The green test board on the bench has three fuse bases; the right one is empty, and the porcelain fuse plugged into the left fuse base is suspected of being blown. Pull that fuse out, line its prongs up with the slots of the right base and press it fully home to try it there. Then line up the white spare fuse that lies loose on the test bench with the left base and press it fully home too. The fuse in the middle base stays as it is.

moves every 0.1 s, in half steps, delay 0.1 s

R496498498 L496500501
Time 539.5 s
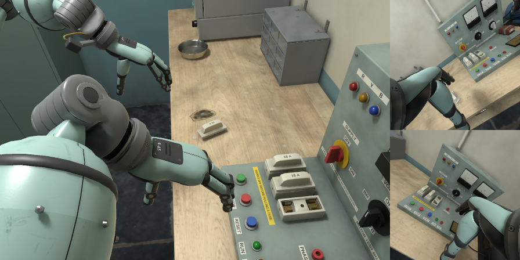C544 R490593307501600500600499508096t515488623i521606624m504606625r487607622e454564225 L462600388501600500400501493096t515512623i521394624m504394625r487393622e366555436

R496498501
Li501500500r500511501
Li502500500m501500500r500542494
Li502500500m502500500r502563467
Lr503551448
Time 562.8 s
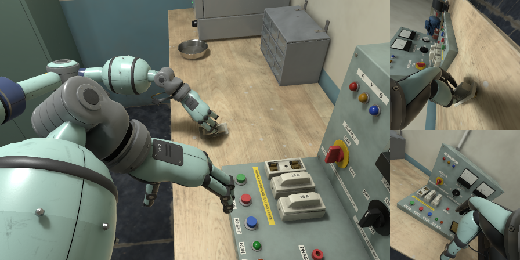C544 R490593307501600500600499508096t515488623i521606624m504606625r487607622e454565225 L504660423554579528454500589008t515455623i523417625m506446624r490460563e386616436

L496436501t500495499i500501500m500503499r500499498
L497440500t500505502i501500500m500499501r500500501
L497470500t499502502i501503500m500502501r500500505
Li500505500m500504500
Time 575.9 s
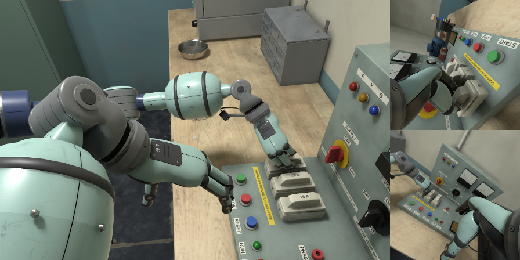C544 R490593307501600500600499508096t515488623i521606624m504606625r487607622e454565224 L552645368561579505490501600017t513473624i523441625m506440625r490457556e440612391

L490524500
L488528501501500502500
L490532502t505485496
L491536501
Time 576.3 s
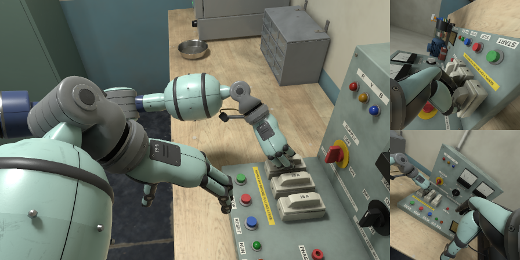C544 R490593307501600500600499508096t515488623i521606624m504606625r487607622e454565224 L552645367562578505490502600017t512474624i523442625m506441625r490457556e440613391

L491540501
R504502499 L496500501500500500500
R506504501 L494500502501500502500
L493502500501500502500t503484497m500505498
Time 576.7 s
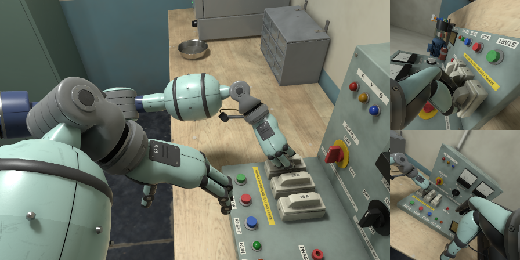C544 R490593306501600500600499508096t515488623i521606624m504606625r487607622e454565224 L552645367562578504490502600017t514474624i523442625m506441625r490457556e440613391

hold
hold
hold
L490500500502500503500
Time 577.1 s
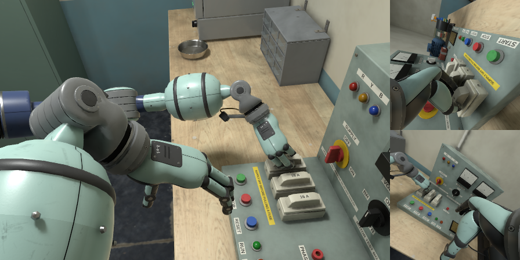C544 R490593306501600500600499508096t515488623i521606624m504606625r487607622e454565224 L552645368562578505490502600017t514473625i523441625m507441625r490457556e440613391

L490496500
L490494500t501486496i499508497
L489492498
hold
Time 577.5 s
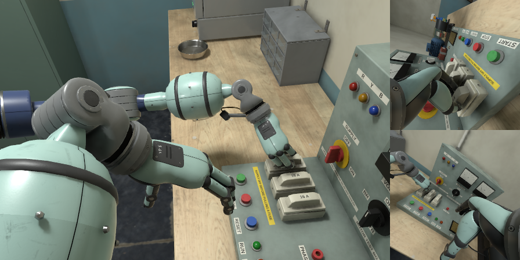C544 R491593306501600500600499508096t515488623i521606624m504606625r487607622e454565224 L552645368561579506490500600017t514473625i524441625m507440625r490457556e440612391

hold
hold
L487492499
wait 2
L489494498t499489497i499506498m499504498
Lt500496499i500502499m500501499
Lt500501500i500499500m500499500
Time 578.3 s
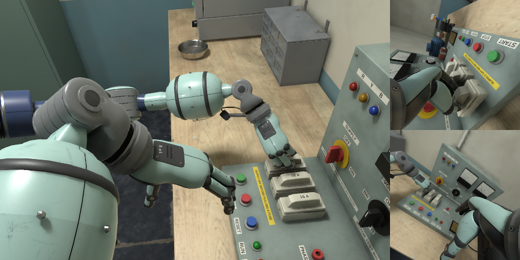C544 R491593307501600500600499508096t515488623i521606624m504606625r487607622e454565224 L552645368561579505490501600017t514473624i524441625m507440625r490457556e440612391

L490488500
L490474500t500501500i500499500m500499500
R496498501 L487460499t500501500i500499500m500499500
L486450500t500503500i500497500m500497500
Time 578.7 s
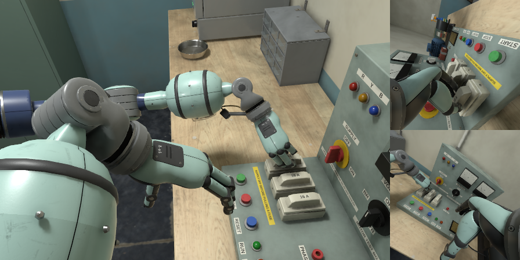C544 R491593306501600500600499508096t515488623i521606624m504606625r487607622e454565224 L552643368561579505490501600021t514475625i524439626m507439625r490457556e440611391

L484446501t500501500m500497500r500501502
L472444505t501503500i500493500m500494500r500502506
L454444508t501505500i500491500m500491500r500503507
L437446515t501508500i500489500m500489500r500502506
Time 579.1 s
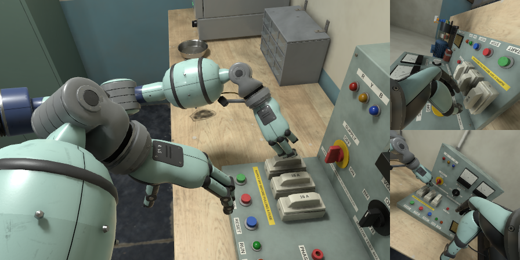C544 R491593306501600500600499508096t515488623i521606624m504606625r487607622e454565224 L549632368561579506491500600026t514477625i524435626m507435625r490458558e439608394

L427446517t500510500i500489500m500489500r500501504
L425446518t500511500i500489500m500489500r500500503e471496542
L430450515t500511500i500489500m500489500e475488537
L446462511498500501500t500511500i500489500m500489500e487492519
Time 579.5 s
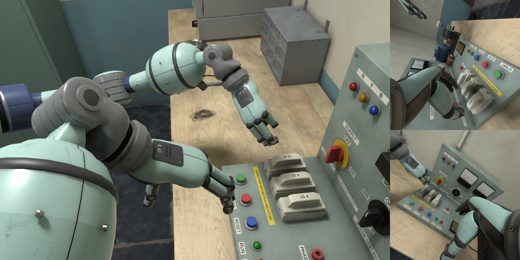C544 R490593307501600500600499508096t515488623i521606624m504606625r487607622e454565224 L535620371561579506490500600051t515487625i524421626m507421625r490460565e430610408

L463476506t500506500
L481488504
Lt500499500
hold
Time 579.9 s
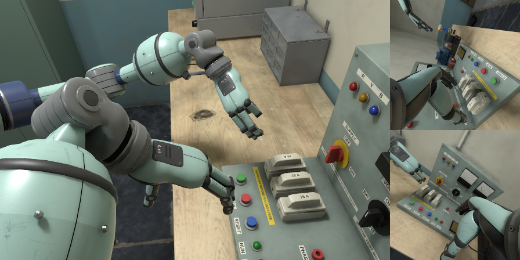C544 R490593307501600500600499508096t515488623i521606624m504606625r487607622e454565224 L527615373561579506490500600071t515497625i524411626m507411625r490460566e426609414

hold
hold
hold
hold
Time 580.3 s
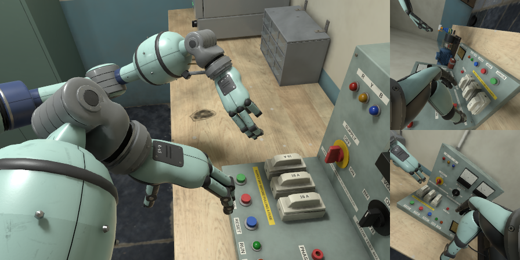C544 R490593307501600500600499508096t515488623i521606624m504606625r487607622e454565224 L527615373561579505490500600070t515496625i524411626m507411625r490460566e426609414

hold
hold
hold
hold
